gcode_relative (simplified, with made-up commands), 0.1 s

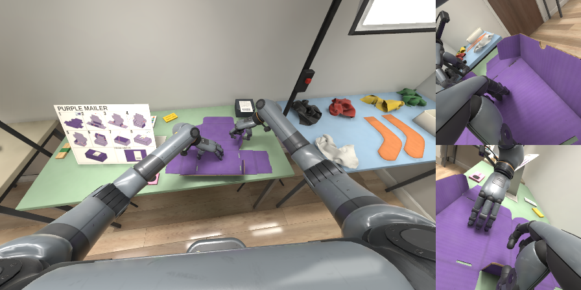R 624 -160 65, -9 9 -99, 31 95 6, 17, tips 19 25 105, 26 74 109, 6 44 75, -13 40 67. L 547 7 17, 2 -2 -100, 2 100 -2, 96, tips 17 10 122, 29 -106 123, 6 -107 124, -18 -107 121. Base. Head -4 52. Camera 118 -5 662, 62 -4 -79, -7 -100 0

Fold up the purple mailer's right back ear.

T1 G91 G1 X0.2 Y9.5 Z-0.4 A-0.2 B-0.4 C0.1 S17.4
T1 M100 (thumb) -0.2 -1.0 0.2
